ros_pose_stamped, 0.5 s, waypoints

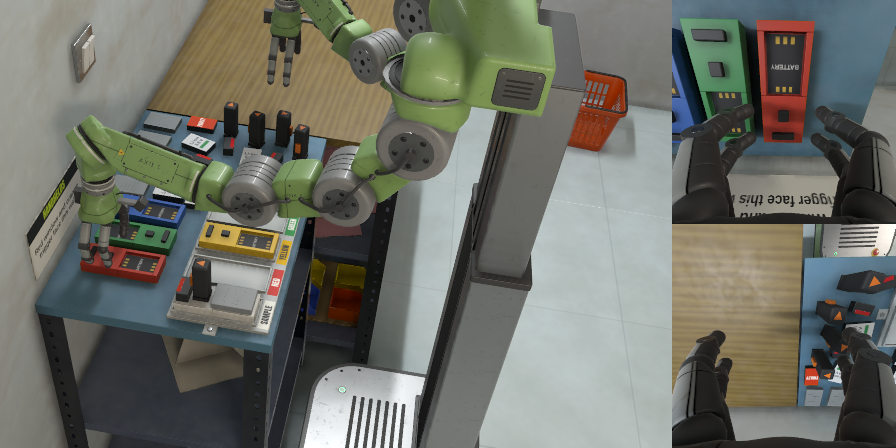R 401 -466 166, 0 0 -100, 0 100 0, 126, tips 18 -74 147, 18 74 147, -18 74 147, -18 -74 147. L 642 114 57, 0 0 -100, 1 100 0, 68, tips 18 42 146, 18 -42 146, -18 -42 146, -18 42 146. Base. Camera 127 1242 1226, 5 -74 -67, -99 -14 9
right_pose: {position: {x: 0.4012, y: -0.4662, z: 0.1658}, orientation: {x: 0.000, y: -1.000, z: 0.000, w: 0.001}}
right_gripper: {position: 0.1261}
right_thumb: {thumb_x: 0.0184, thumb_y: -0.0738, thumb_z: 0.1467}
right_index: {index_x: 0.0184, index_y: 0.0737, index_z: 0.1467}
right_middle: {middle_x: -0.0184, middle_y: 0.0737, middle_z: 0.1467}
right_ring: {ring_x: -0.0184, ring_y: -0.0737, ring_z: 0.1467}
left_pose: {position: {x: 0.6424, y: 0.1138, z: 0.0569}, orientation: {x: 0.005, y: 1.000, z: -0.001, w: 0.002}}
left_gripper: {position: 0.0681}
left_thumb: {thumb_x: 0.0184, thumb_y: 0.0424, thumb_z: 0.1464}
left_index: {index_x: 0.0184, index_y: -0.0417, index_z: 0.1464}
left_middle: {middle_x: -0.0184, middle_y: -0.0418, middle_z: 0.1465}
left_ring: {ring_x: -0.0184, ring_y: 0.0418, ring_z: 0.1465}
base: {forward: 0.0000, left: 0.0000, turn_left: 0.000}

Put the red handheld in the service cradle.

right_pose: {position: {x: 0.4008, y: -0.4661, z: 0.1660}, orientation: {x: 0.000, y: -1.000, z: 0.000, w: 0.000}}
left_pose: {position: {x: 0.6429, y: 0.1151, z: 0.0252}, orientation: {x: 0.005, y: 1.000, z: -0.001, w: 0.002}}
left_gripper: {position: 0.0684}
left_thumb: {thumb_x: 0.0184, thumb_y: 0.0426, thumb_z: 0.1464}
left_index: {index_x: 0.0184, index_y: -0.0424, index_z: 0.1464}
left_middle: {middle_x: -0.0184, middle_y: -0.0425, middle_z: 0.1464}
left_ring: {ring_x: -0.0184, ring_y: 0.0425, ring_z: 0.1464}
